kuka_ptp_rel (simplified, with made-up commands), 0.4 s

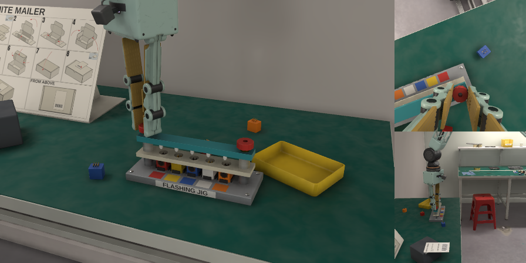R joints 23 44 104 0 32 6, 737 -303 111, 0 0 -100, 49 87 0, 28. Torso joints 157. Camera 109 -652 416, 84 33 -42, 36 -93 -1

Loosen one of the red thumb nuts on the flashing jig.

PTP_REL {A1 0.04, A2 0.00, A3 -0.03, A4 0.14, A5 0.06, A6 -34.94}
GRIP(25.2)
